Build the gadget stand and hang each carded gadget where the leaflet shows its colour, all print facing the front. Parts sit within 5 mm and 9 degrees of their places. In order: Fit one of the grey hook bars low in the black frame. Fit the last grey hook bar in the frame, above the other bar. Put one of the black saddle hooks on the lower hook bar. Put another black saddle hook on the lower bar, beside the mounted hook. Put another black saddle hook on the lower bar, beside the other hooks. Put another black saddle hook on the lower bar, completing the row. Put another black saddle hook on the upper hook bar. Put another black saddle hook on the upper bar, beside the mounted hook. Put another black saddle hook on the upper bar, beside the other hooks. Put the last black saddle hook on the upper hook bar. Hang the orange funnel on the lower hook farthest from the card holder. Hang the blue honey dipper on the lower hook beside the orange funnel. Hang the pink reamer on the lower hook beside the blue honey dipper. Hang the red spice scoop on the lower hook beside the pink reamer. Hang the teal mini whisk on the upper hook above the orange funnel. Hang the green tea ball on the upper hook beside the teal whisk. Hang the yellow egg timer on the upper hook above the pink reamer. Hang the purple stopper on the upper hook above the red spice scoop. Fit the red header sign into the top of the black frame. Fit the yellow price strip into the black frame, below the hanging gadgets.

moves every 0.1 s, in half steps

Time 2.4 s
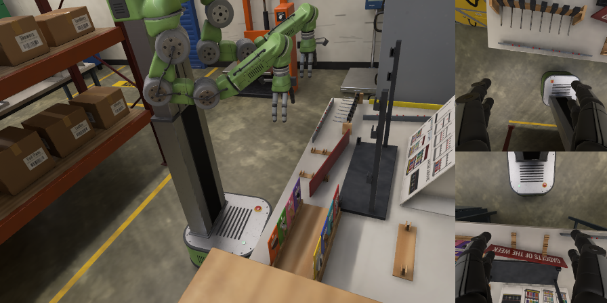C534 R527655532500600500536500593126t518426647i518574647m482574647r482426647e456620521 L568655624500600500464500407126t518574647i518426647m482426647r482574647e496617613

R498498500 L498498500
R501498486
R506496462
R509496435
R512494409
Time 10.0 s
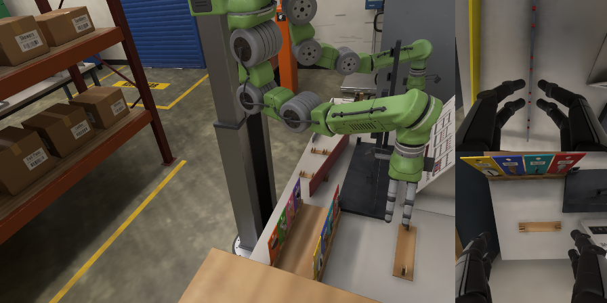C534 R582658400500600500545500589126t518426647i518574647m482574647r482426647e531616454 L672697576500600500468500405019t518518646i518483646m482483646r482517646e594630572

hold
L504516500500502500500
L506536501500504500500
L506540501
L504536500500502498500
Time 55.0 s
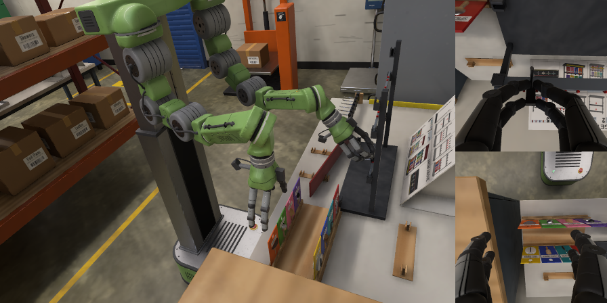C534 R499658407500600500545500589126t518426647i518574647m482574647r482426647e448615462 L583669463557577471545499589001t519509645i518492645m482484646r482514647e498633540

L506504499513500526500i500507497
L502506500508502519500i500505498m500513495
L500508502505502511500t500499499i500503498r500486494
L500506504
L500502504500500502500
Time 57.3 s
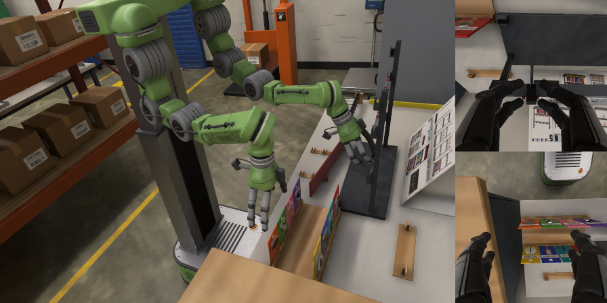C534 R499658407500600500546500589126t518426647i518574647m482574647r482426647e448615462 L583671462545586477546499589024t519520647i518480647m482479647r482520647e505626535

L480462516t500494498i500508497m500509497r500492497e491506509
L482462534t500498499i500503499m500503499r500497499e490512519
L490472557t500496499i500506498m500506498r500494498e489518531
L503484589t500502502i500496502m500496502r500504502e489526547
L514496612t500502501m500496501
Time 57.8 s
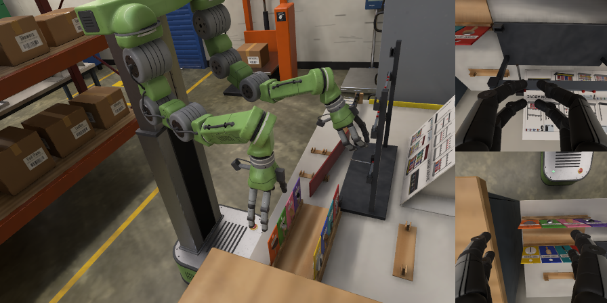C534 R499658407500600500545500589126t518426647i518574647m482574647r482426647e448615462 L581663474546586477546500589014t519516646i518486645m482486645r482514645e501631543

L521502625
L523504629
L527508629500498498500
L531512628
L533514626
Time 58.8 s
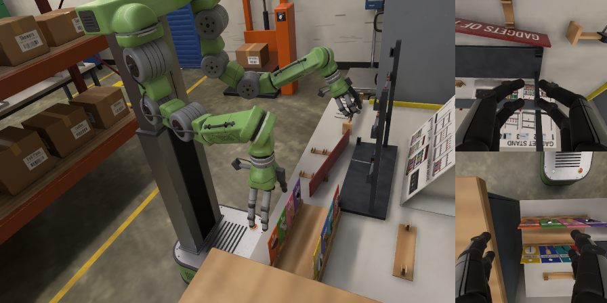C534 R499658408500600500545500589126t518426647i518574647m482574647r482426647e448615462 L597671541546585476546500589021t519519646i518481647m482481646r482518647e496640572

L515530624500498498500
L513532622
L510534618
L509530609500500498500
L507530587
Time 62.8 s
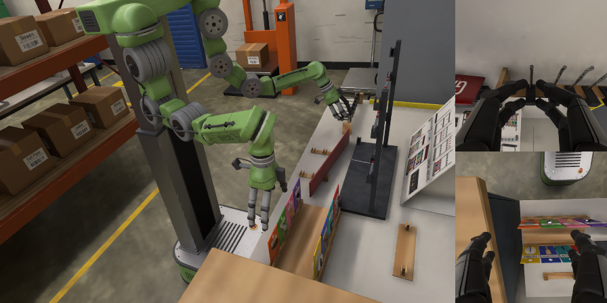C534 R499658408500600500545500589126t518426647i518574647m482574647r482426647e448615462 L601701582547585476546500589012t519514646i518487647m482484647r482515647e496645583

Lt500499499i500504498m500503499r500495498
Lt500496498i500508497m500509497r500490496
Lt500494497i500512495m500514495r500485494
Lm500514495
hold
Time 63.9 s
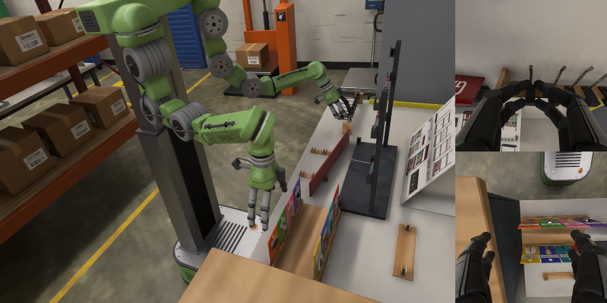C534 R499658408500600500545500589126t518426647i518574647m482574647r482426647e448615462 L601701582547585476546500589002t519511645i518493644m482484646r482514646e496645583

L498448498
L499438492498500500500t500497499
L499442474t500503501i500498501m500506498r500494498
L498448441498500496500t500504502i500496502m500504499r500495499
L497454409497500494500
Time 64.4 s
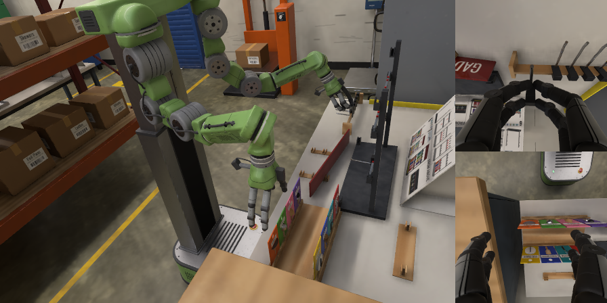C534 R499658408500600500545500589126t518426647i518574647m482574647r482426647e448615462 L601687575548584475545500589001t519511645i518494644m482484646r482514646e495644581

L496454387497500494500t500499500i500501499m500508497r500491497
L495452377497500494500t500495497i500507496m500513495r500486494
L491454374495500491500i500508496m500514495r500486494
L487454374495502491500t500497498e495502471
L481454375495502493500t500499500i500503499m500511496r500488495e497500470
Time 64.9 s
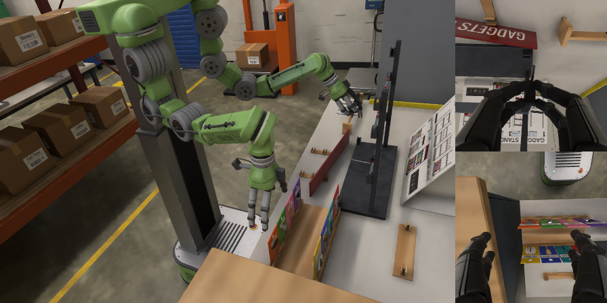C534 R499658407500600500546500589126t518426647i518574647m482574647r482426647e448615462 L599674543554580473545500589000t519509644i518496643m482484646r482513646e492643573

L477456375495500493500t500504502i500496502m500504499r500495498e499496468
L473458374495500493500e500494466
L469458376495502493500t500502501i500498501m500506498r500494498e502492464
L467458378495502493500t500497499i500504498m500511496r500488496e504490460
L468460380495500491500t500494498i500508497m500514495r500486495e505488456
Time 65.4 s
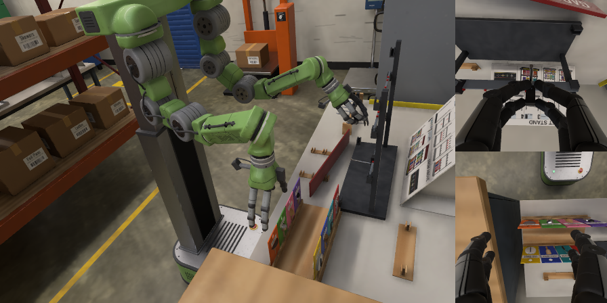C534 R499658407500600500545500589126t518426647i518574647m482574647r482426647e448615462 L592663508559575470545500589002t519511645i518493644m482484646r482514646e492641563

L472466386495500489500t500495498i500507497r500486494e505490456
Re502498498 L480474401493502489500e508494461
L494488425493502489500t500503501i500497501m500506498r500494498
L506500446495500491500t500504501i500496501m500504498r500495498
L513514469497500494500
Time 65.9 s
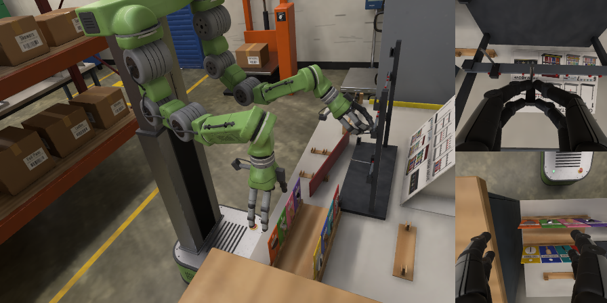C534 R499658407500600500545500589126t518426647i518574647m482574647r482426647e448615462 L589658484565568467545500589001t519511645i518494644m482484647r482514647e494640554

L516516486t500499500i500501500m500509497r500491497
L508510497t500494498i500507497m500514495r500486494
hold
hold
Lt500499499i500503499m500511496r500489495
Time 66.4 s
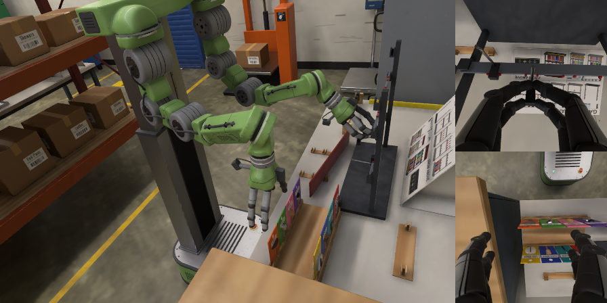C534 R499658407500600500545500589126t518426647i518574647m482574647r482426647e448615462 L591660482566567467545500589000t519508644i518495643m482484646r482513646e495640553

Lt500504502i500496502m500505499r500495499
hold
Lt500502501i500498501m500506498r500494498
Lt500497498i500504498m500511496r500488495
Lt500495497i500508496m500514495r500486494
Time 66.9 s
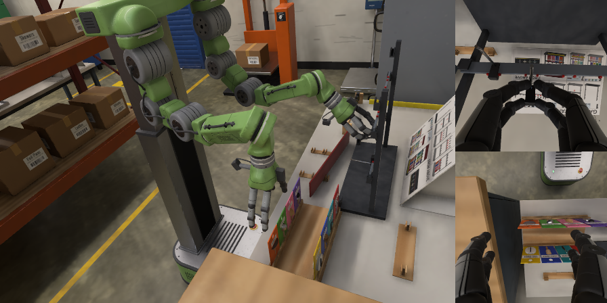C534 R499658407500600500545500589126t518426647i518574647m482574647r482426647e448615462 L591660482566567467545500589002t519511645i518493644m482484646r482513647e495640553

hold
Li500505498
Lt500503501i500497501m500506498r500494498
Lt500504502i500496502m500504499r500495499
Lt500502501i500497501m500506498r500494498
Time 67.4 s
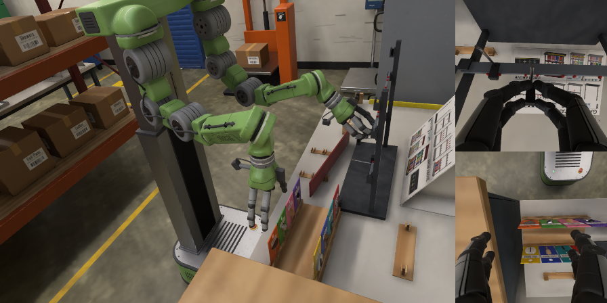C534 R499658407500600500545500589126t518426647i518574647m482574647r482426647e448615462 L591660482566567467545500589001t519511645i518494644m482484647r482514647e495640553

Lt500497499i500504499m500511496r500488495
L500498504t500494498i500507497m500514495r500486494
Lt500495498i500507497r500486494
hold
Lt500503501i500498501m500506498r500493498
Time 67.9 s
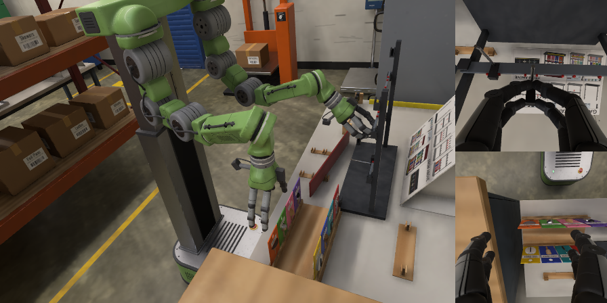C534 R499658407500600500545500589126t518426647i518574647m482574647r482426647e448615462 L591660482566567466545500589000t519508644i518495643m482484646r482513646e495640553

Lt500504501i500496501m500504498r500495498
L498504502
L498508502t500499500i500501500m500509497r500491497
L498510504t500495498i500507497m500514495r500486494
L498510504
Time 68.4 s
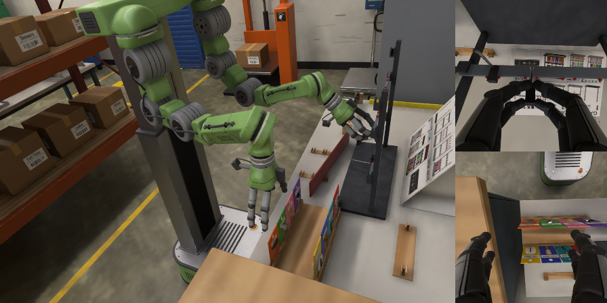C534 R499658407500600500545500589126t518426647i518574647m482574647r482426647e448615462 L591662482566567467545500589000t519509644i518495643m482484646r482513646e494640553

L498510504
L498508502i500503498m500512495r500487495
L498508502500500502500t500504502i500496502m500505499r500495499
L498510502
L500510504t500502501i500498501m500506498r500493498
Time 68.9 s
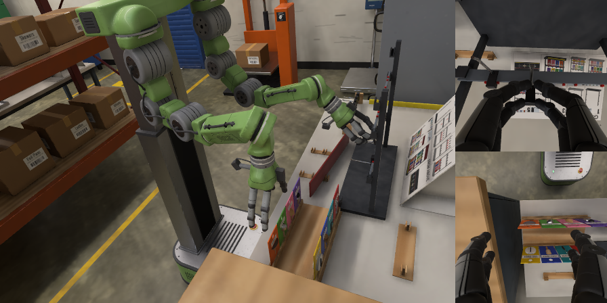C534 R499658407500600500545500589126t518426647i518574647m482574647r482426647e448615462 L591666482566568467545500589003t519512645i518493645m482483647r482514647e494641554

L500510504t500496499i500505498m500512496r500488495
L498510504t500494498i500508497m500514495r500486494
L500508502502502502500i500507497
L504504498505502507500t500499499i500503499m500511496r500488495
L508500497507500511500t500504501i500496501m500504498r500495498
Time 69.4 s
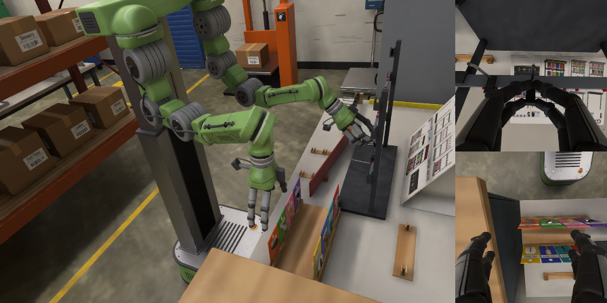C534 R499658407500600500545500589126t518426647i518574647m482574647r482426647e448615462 L591668482563571468546500589000t519509645i518496644m482484647r482513647e495640553

L510498497510500521500
L508500497513500528500
L506502497513500528500t500497499i500503499m500510497r500490496
L504506498512500523500t500494498i500508497m500514495r500486495
L502506500508500517500
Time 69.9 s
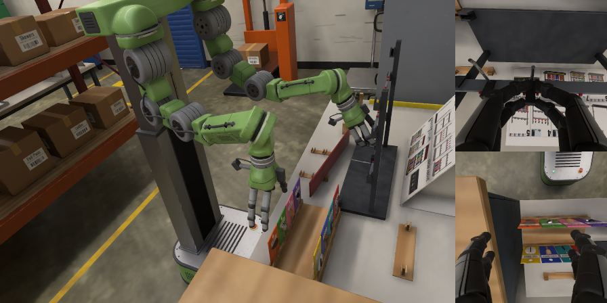C534 R499658407500600500545500589126t518426647i518574647m482574647r482426647e448615462 L593670481546586477546500589000t519509644i518495644m482484646r482513646e505631545

L500506502505500509500
L500504504502500504500t500501500i500499500m500508497r500492497
Lt500504501i500496501m500505499r500495498
hold
Lt500501500i500499500m500508498r500492497
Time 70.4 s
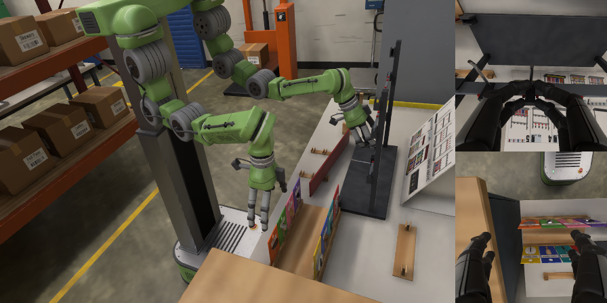C534 R499658407500600500546500589126t518426647i518574647m482574647r482426647e448615462 L593671481544587478546500589003t519512645i518492644m482483647r482513647e507630544

Lt500496498i500506498m500513495r500487495
Lt500494498i500508497m500514495r500486494
hold
Lt500498499i500503498m500512495r500488495
Lt500501500i500501499m500510496r500490496
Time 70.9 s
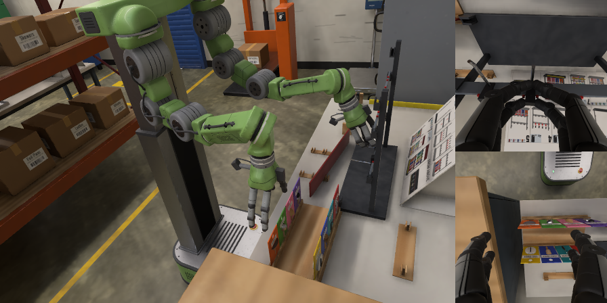C534 R499658407500600500545500589126t518426647i518574647m482574647r482426647e448615462 L593671481544587478546500589000t519509644i518495643m482484646r482513646e507630544

Lt500504501i500495501m500505498r500496498
Lt500509502i500488503m500499500r500504500
Lt500510502i500486503m500496500r500507500
Li500489502r500507500
Lm500496500
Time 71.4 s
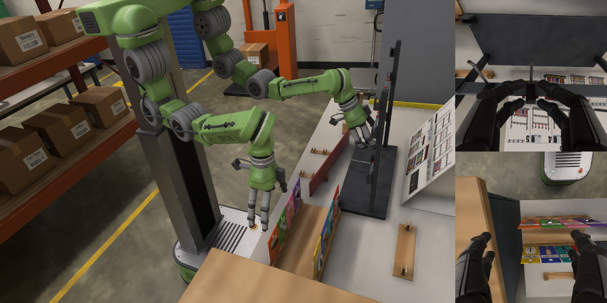C534 R499658407500600500545500589126t518426647i518574647m482574647r482426647e448615462 L593671481543587478546500589021t519519646i518482646m482481646r482520646e507630544

Lm500498500r500502500
hold
Lr500499500
Lm500501500
hold
L494490503i500501500r500499500
L485472508t500496499i500506498m500506498r500494498
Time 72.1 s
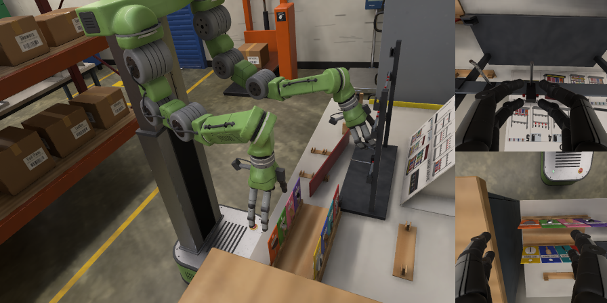C534 R499658407500600500545500589126t518426647i518574647m482574647r482426647e448615462 L592669481544587478546500589023t519520646i518481646m482480646r482520646e507630544

L480462522t500499500i500501500m500501500r500499500
L481466544t500496499i500505499m500505499r500495499
L489478571t500501501i500499501m500499501r500501501
L495492602500500500500i500498501m500499501r500501501
L503502623500500498500
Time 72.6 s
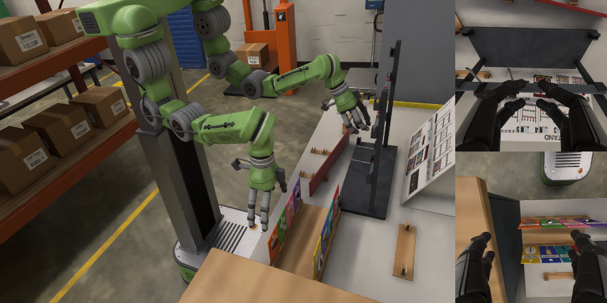C534 R499658407500600500545500589126t518426647i518574647m482574647r482426647e448615462 L590663499544587477546500589019t519518647i518483646m482483646r482517646e502633553

L508510632
L514514634r500501500
L518518633500498500500
L523520629500498498500
L525522627500500498500
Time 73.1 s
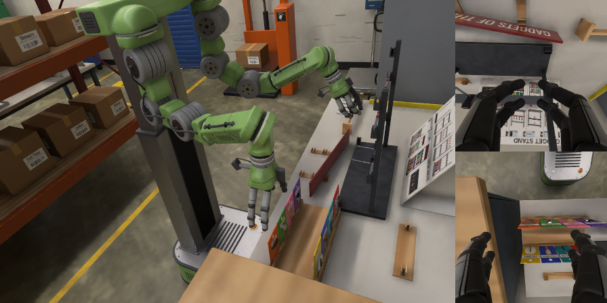C534 R499658408500600500545500589126t518426647i518574647m482574647r482426647e448615462 L595668534545586477546500589021t519519647i518482647m482482647r482518646e496638568

L523522627
L523524629500500498500
L523528627
L523530627500498498500
L519532623
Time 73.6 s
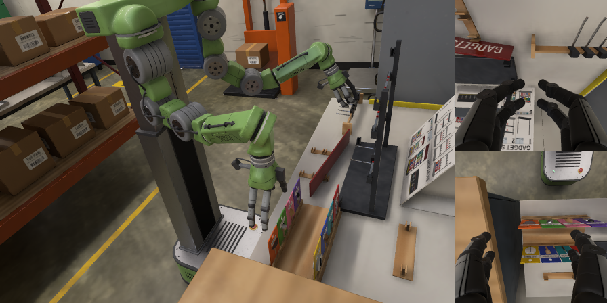C534 R499658408500600500545500589126t518426647i518574647m482574647r482426647e448615462 L602675568546585476546501589021t519519647i518482647m482482647r482518646e498640578

L518534617500498498500
L516536600
L512534578
L506532555
L503532532
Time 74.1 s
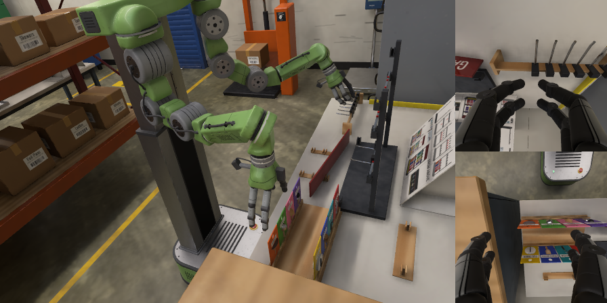C534 R499658408500600500545500589126t518426647i518574647m482574647r482426647e448615462 L606685590547585475545501589021t519519647i518482647m482482647r482518646e502640586

L500534516500500498500
L499534506
L498526502
hold
L498502500
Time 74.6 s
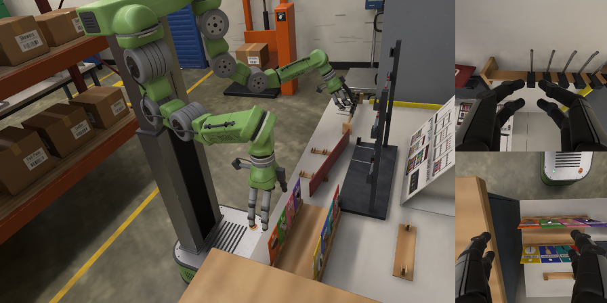C534 R499658408500600500545500589126t518426647i518574647m482574647r482426647e448615462 L606692592547585475546501589021t519519647i518482647m482482647r482518646e502642587

hold
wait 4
L496498498
hold
hold
hold
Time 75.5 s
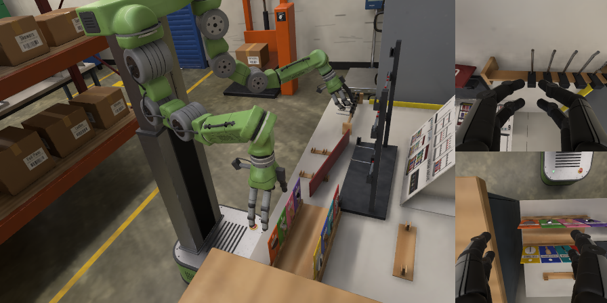C534 R499658408500600500545500589126t518426647i518574647m482574647r482426647e448615462 L606692591547585475546501589021t519519647i518482647m482482647r482518646e502642587

L498512500
L498526500
L498530500
L498524500502498500500
L496520498
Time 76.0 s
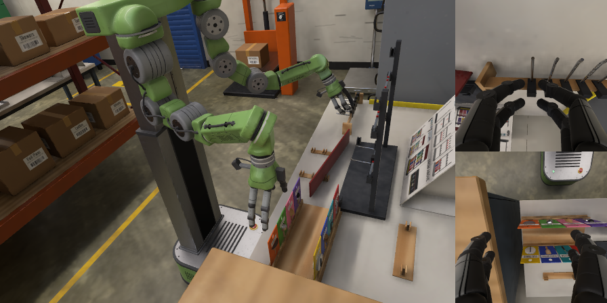C534 R499658408500600500545500589126t518426647i518574647m482574647r482426647e448615462 L606698591547585476545500589021t519519647i518482647m482482647r482518646e502643586

L494516495500500500500
L494512495
L495506493
hold
hold
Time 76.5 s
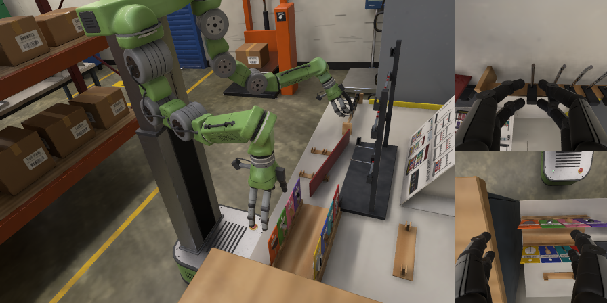C534 R499658408500600500545500589126t518426647i518574647m482574647r482426647e448615462 L605701590547585476545500589021t519519647i518482647m482482647r482518647e501643586

L498500500
hold
hold
hold
Lt500495500i500505500m500505500r500495500
L498500502
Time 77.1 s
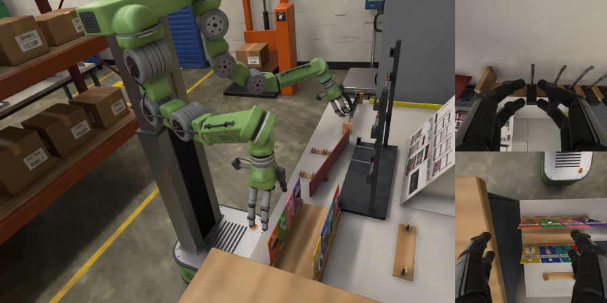C534 R499658408500600500545500589126t518426647i518574647m482574647r482426647e448615462 L605701590547585476545500589017t519516647i518483647m482484647r482517647e501644586

L498502502t500495500i500505500m500505500r500495500
Lt500499499i500501499m500502499r500498499
L498500500t500497498i500505497m500507497r500494497
Lt500494497i500509496m500512495r500489495
Lt500493497i500511496m500514495r500487495
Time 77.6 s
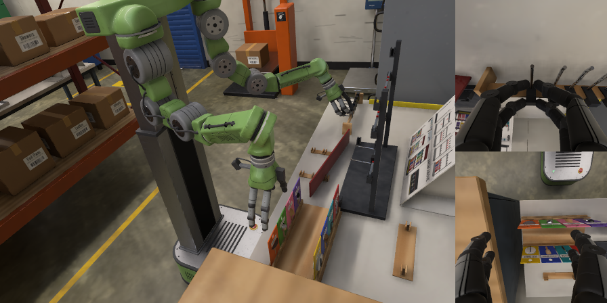C534 R499658408500600500545500589126t518426647i518574647m482574647r482426647e448615462 L605701590547585476545500589002t519510644i518492644m482485646r482515646e501644586

Lr500487495
Lm500513495
Lt500501501i500498501m500508497r500492498
Lt500504502i500495502m500504499r500496499
Li500495502
Lt500501500i500499500m500508497r500492497
L498488500t500495498i500506497m500513495r500487495
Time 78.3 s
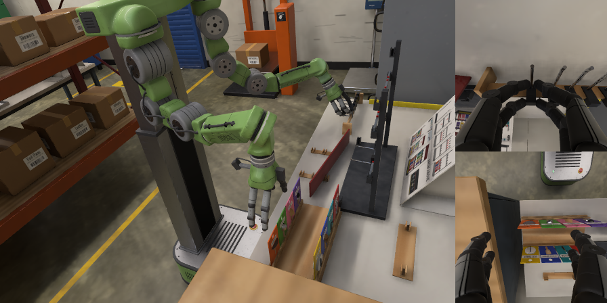C534 R499658408500600500545500589126t518426647i518574647m482574647r482426647e448615462 L605701590547585476545500589004t519511645i518491645m482485647r482515646e501644586

L498468500i500507497
L500450498m500513495r500487495
L500442496
L498440480498500498500t500504501i500495502m500504498r500496498
L497440453
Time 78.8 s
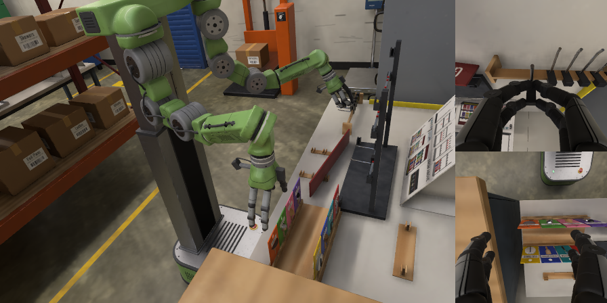C534 R499658408500600500545500589126t518426647i518574647m482574647r482426647e448615462 L605689588548584476545500589000t519509644i518494643m482485646r482515646e500642585

L498440427498500496500t500503501r500496499
L496436405497500494500t500498499i500502499m500509497r500491497
L491438392495502493500t500494498i500507497m500514495r500487495
L488440388495502493500
L486444388495500491500m500513495r500487495
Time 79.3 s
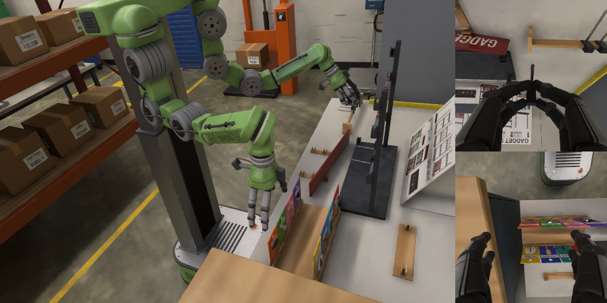C534 R499658408500600500545500589126t518426647i518574647m482574647r482426647e448615462 L604673562552581474545500589000t519508644i518494643m482486646r482515646e496641578

L484448386495500491500t500501500i500499500m500509497r500491497
L482454383493502491500t500504502i500495502m500504499r500496499
L482456382493502489500
L484460380493502487500t500499500i500501500m500509497r500491497
L484470380493500489500t500495498i500507498m500513495r500486495
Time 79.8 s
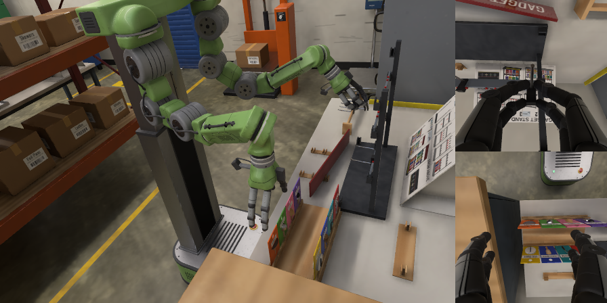C534 R499658408500600500545500589126t518426647i518574647m482574647r482426647e448615462 L600660530559575470545500589004t519511645i518491644m482485646r482516646e493640570

L486480384493500489500i500507497
L491486394493502489500
L495492415495502489500t500501500i500499500m500509497r500491497
L501500438497500492500t500504501i500495502m500504498r500496498
L508510459496500496500
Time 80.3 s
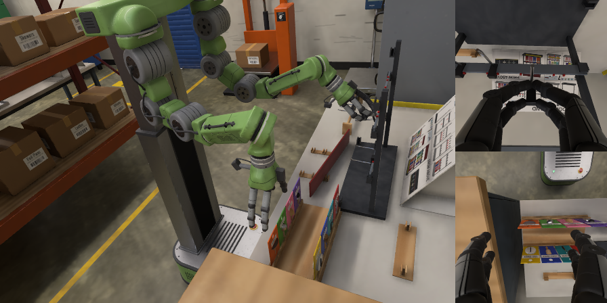C534 R499658407500600500545500589126t518426647i518574647m482574647r482426647e448615462 L598658504566568467545499589000t519509644i518493644m482485646r482515646e494640562

L515516475t500499500i500501500m500509497r500491497
L513516489t500495498i500507497m500514495r500487495
hold
Lm500513495r500487495
Lt500501500i500499500m500509497r500491497
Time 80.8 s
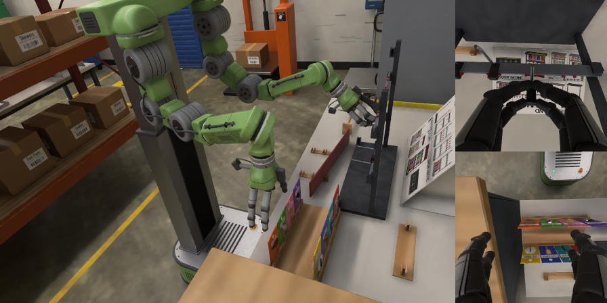C534 R499658407500600500545500589126t518426647i518574647m482574647r482426647e448615462 L601661500566567466545500589000t519508644i518495643m482486646r482515646e496640560

L498498502t500504502i500495502m500504499r500496499
hold
Lt500499500i500501500m500509497r500491497
Lt500495498i500507497m500513495r500486495
Li500507497
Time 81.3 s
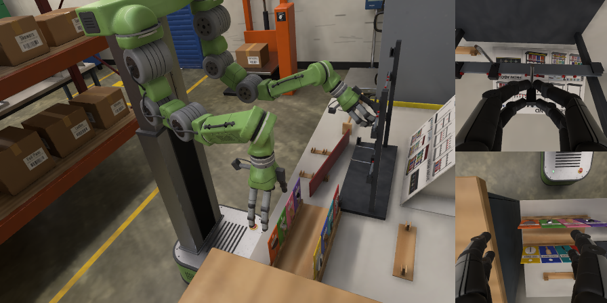C534 R499658407500600500545500589126t518426647i518574647m482574647r482426647e448615462 L601661500566567466545500589000t519509645i518493644m482486647r482515646e496640560

Lr500487495
Lt500501500i500499500m500509496r500491497
Lt500504501i500495502m500505498r500496499
hold
Lt500499500i500501500m500509497r500491497
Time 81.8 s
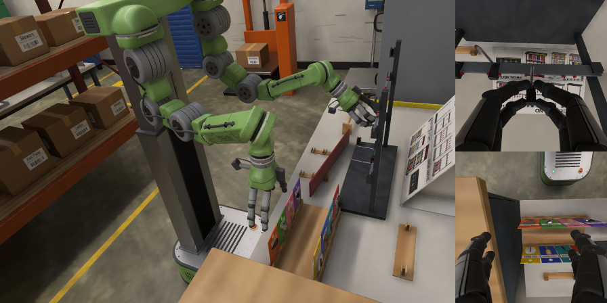C534 R499658407500600500545500589126t518426647i518574647m482574647r482426647e448615462 L601660500566567466545500589004t519511645i518491645m482485646r482515647e496640560

Lt500495498i500507497m500514495r500487495
L500500504i500507497
Lm500513495
Lt500501500i500499500m500509496r500491496
L498498502t500504501i500495502m500504498r500495498
Li500495502
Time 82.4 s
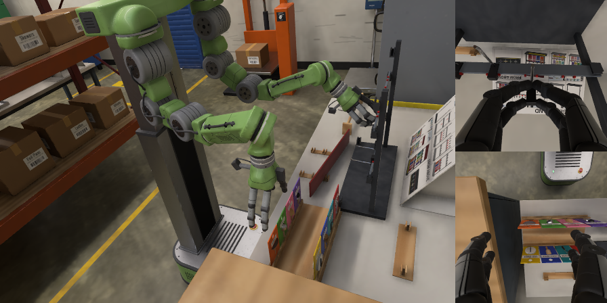C534 R499658407500600500545500589126t518426647i518574647m482574647r482426647e448615462 L601661501566567466545500589000t519509644i518494643m482486646r482515646e496640560

Lt500499500i500501500m500509497r500491497
Lt500495498i500506497m500514495r500487495
L498500502i500507497
L498506502m500513495r500487495
L498510502t500499500i500501500m500510496r500489496
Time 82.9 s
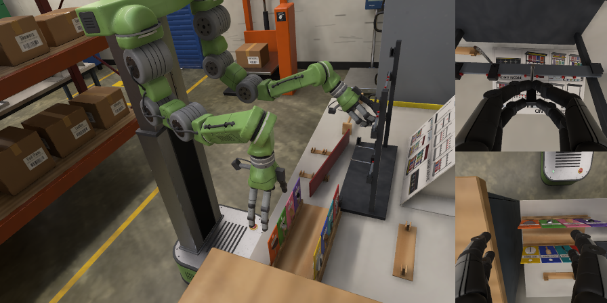C534 R499658407500600500545500589126t518426647i518574647m482574647r482426647e448615462 L601661500566567466545500589000t519508644i518495643m482486646r482515646e496640560

L498510502502500500500t500504502i500495502m500504499r500495498
L498508502
L498508502t500501501i500498501m500506498r500493498
L498510504500500502500t500496499i500505498m500512496r500488496
L498510504t500494498i500507497m500513495r500486495
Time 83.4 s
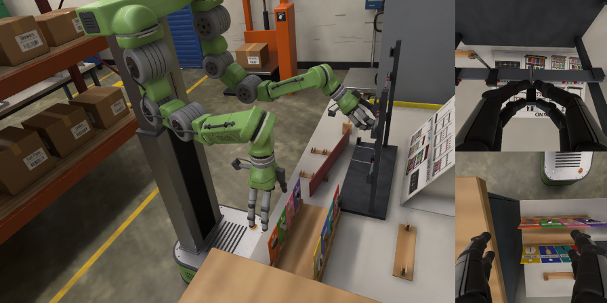C534 R499658407500600500545500589126t518426647i518574647m482574647r482426647e448615462 L600664501565568467545500589002t519510645i518492644m482485647r482515646e495640561

L498510502t500496498r500487495
L498510502502500500500
L498510502t500504501i500495502m500504498r500496498
L500508500502500502500
L504504498503500508500t500502501i500496501m500506498r500495498
